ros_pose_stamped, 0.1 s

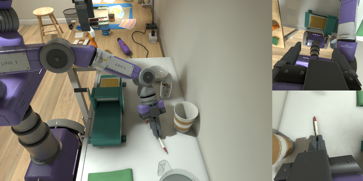R 663 -201 25, 21 -57 -79, -95 -31 -3, 6. L 429 29 382, 0 0 -100, 0 -100 0, 94. Camera 574 -595 647, 2 71 -70, 100 -4 -2
right_pose: {position: {x: 0.6629, y: -0.2014, z: 0.0249}, orientation: {x: 0.764, y: -0.558, z: 0.268, w: 0.179}}
right_gripper: {position: 0.0061}
left_pose: {position: {x: 0.4291, y: 0.0288, z: 0.3822}, orientation: {x: -1.000, y: 0.000, z: 0.000, w: 0.000}}
left_gripper: {position: 0.0940}

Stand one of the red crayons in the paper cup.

right_pose: {position: {x: 0.6580, y: -0.1972, z: 0.0405}, orientation: {x: 0.740, y: -0.608, z: 0.251, w: 0.138}}
right_gripper: {position: 0.0000}
left_pose: {position: {x: 0.4285, y: 0.0290, z: 0.3825}, orientation: {x: -1.000, y: 0.000, z: 0.000, w: 0.000}}
